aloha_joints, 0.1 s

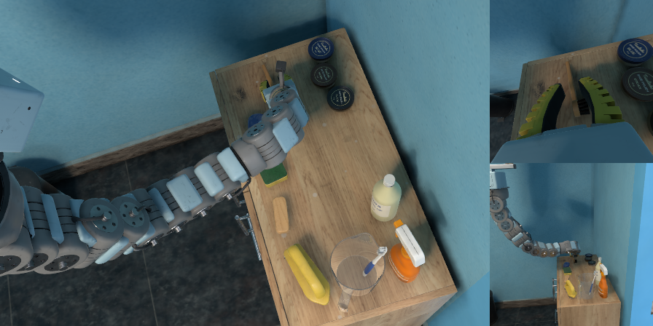R joints -8 11 -9 14 35 -27 99, 611 428 69, -3 77 -64, 100 6 2, 29. Torso joints 368. Base. Camera 548 -364 1375, -5 41 -91, 95 -26 -17
[-0.135, 0.190, -0.154, 0.252, 0.604, -0.464, 1.731, 0.31, 0.368, 0.000, 0.000, 0.000]

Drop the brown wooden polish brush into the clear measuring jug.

[-0.131, 0.196, -0.156, 0.243, 0.606, -0.463, 1.739, 0.30, 0.368, 0.000, 0.000, 0.000]
